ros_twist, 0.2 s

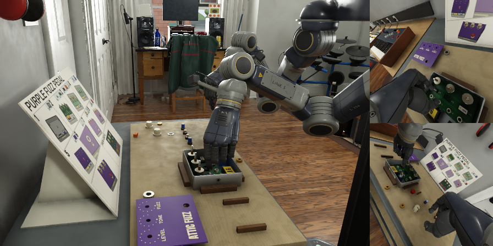R 398 -216 133, 2 2 -100, 91 42 3, 11, tips 15 28 124, 15 66 126, 6 44 74, -10 41 66, -21 39 60. L 485 55 72, -4 -21 -98, -50 -84 20, 12, tips 15 -28 125, 15 -66 126, 6 -44 74, -10 -40 66, -21 -39 59. Base. Camera 669 680 405, -17 -93 -34, -99 17 1

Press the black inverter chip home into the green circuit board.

right_twist: {linear: {x: 0.000, y: 0.000, z: 0.000}, angular: {x: 0.00, y: 0.00, z: 0.00}}
right_gripper: {position: 0.012}
right_thumb: {thumb_x: 0.000, thumb_y: 0.000, thumb_z: 0.000}
right_index: {index_x: 0.000, index_y: 0.000, index_z: 0.000}
right_middle: {middle_x: 0.000, middle_y: 0.000, middle_z: 0.000}
right_ring: {ring_x: 0.000, ring_y: 0.000, ring_z: 0.000}
right_little: {little_x: 0.000, little_y: 0.000, little_z: 0.000}
left_twist: {linear: {x: -0.002, y: -0.003, z: 0.002}, angular: {x: -0.02, y: 0.01, z: 0.01}}
left_gripper: {position: 0.012}
left_thumb: {thumb_x: 0.000, thumb_y: 0.000, thumb_z: 0.000}
left_index: {index_x: 0.000, index_y: 0.000, index_z: 0.000}
left_middle: {middle_x: 0.000, middle_y: 0.000, middle_z: 0.000}
left_ring: {ring_x: 0.000, ring_y: 0.000, ring_z: 0.000}
left_little: {little_x: 0.000, little_y: 0.000, little_z: 0.000}
cmd_vel: {linear: {x: 0.000, y: 0.000}, angular: {z: 0.00}}
